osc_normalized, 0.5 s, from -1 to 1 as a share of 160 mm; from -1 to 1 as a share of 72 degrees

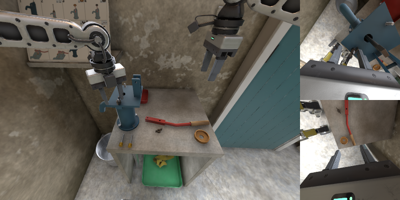R 480 -185 319, 0 0 -100, 100 1 0, 60. L 429 159 228, 0 0 -100, 57 -82 0, 48. Base. Head 3 41. Camera 124 4 494, 75 4 -66, 5 -100 0

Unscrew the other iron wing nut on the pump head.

[0.000, 0.000, 0.000, 0.000, 0.000, 0.000, -0.10, -0.094, 0.156, -0.002, 0.002, 0.001, -0.016, 0.13, 0.000, 0.000, 0.000, 0.000, 0.000]
